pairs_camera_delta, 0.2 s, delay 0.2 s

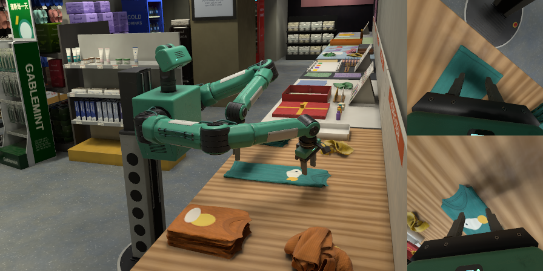R 423 130 1654, 17 79 58, -69 52 -50, 50. L 146 86 1832, 4 91 40, -9 -40 91, 50. Base. Camera 727, -5 -95 -30

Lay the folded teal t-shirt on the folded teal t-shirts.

R: position x=-28 y=-4 z=+8 rotation rx=+2.3 ry=+10.3 rz=+7.7 | L: position x=+37 y=-14 z=+28 rotation rx=-7.0 ry=-11.8 rz=-3.2 | base forward=+0 left=+0 turn_left=+0.0
